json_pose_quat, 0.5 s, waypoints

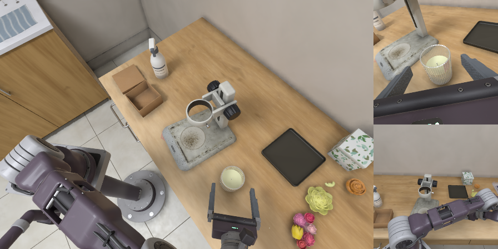R 557 31 105, 0 87 -50, 100 0 0, 110. Camera 479 -43 754, -14 40 -90, 98 15 -9
{"arm": {"position": [0.557, 0.031, 0.105], "rotation": [0.355, -0.612, -0.612, -0.353], "gripper": 0.110}}

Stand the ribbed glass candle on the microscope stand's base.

{"arm": {"position": [0.557, 0.091, 0.052], "rotation": [0.355, -0.611, -0.613, -0.353], "gripper": 0.070}}
